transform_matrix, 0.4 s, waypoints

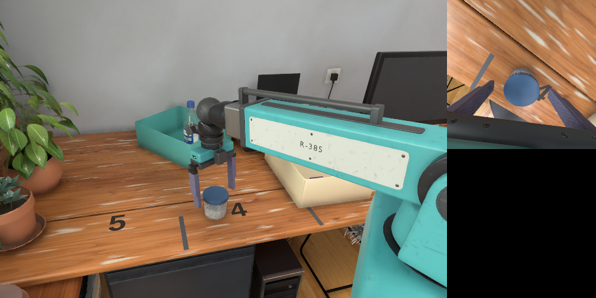R 552 -155 80, -10 3 -99, -30 -95 0, 128. Camera 196 428 622, 43 -76 -49, -86 -51 3
matrix: 0.949 -0.299 -0.103 0.552 -0.297 -0.954 0.031 -0.155 -0.108 0.001 -0.994 0.080; gripper: 0.128

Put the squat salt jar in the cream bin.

matrix: 0.949 -0.299 -0.102 0.552 -0.297 -0.954 0.031 -0.155 -0.106 0.001 -0.994 0.066
